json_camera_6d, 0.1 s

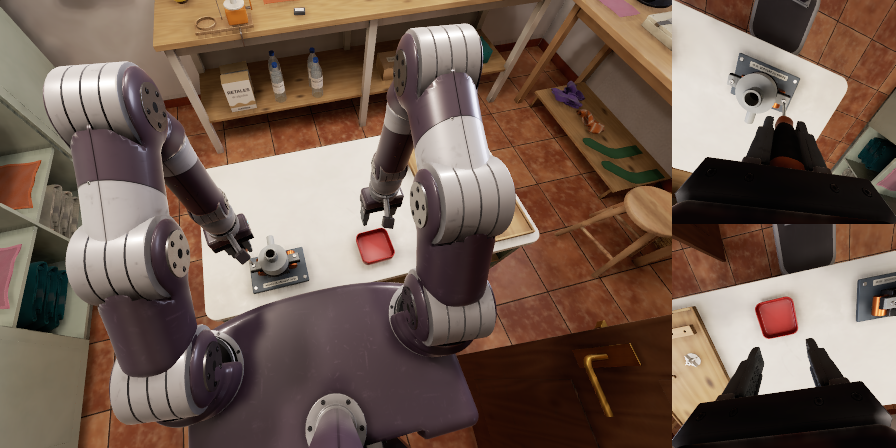R 111 -20 834, 0 46 89, -97 21 -11, 60. L -246 65 788, 0 45 89, -90 38 -19, 30. Base. Head -13 63. Camera 960, 0 -45 -89
{"right": {"position": [0.111, -0.020, 0.834], "rotation": [0.236, 0.863, -0.447, -0.972, 0.209, -0.110], "gripper": 0.060}, "left": {"position": [-0.246, 0.065, 0.788], "rotation": [0.427, 0.808, -0.406, -0.904, 0.383, -0.190], "gripper": 0.030}, "base": [0.000, 0.000, 0.000], "head": [-0.235, 1.098]}

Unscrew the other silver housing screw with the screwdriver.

{"right": {"position": [0.111, -0.020, 0.835], "rotation": [0.236, 0.863, -0.447, -0.972, 0.209, -0.111], "gripper": 0.060}, "left": {"position": [-0.247, 0.064, 0.788], "rotation": [0.213, 0.872, -0.440, -0.977, 0.191, -0.093], "gripper": 0.000}, "base": [0.000, 0.000, 0.000], "head": [-0.235, 1.097]}
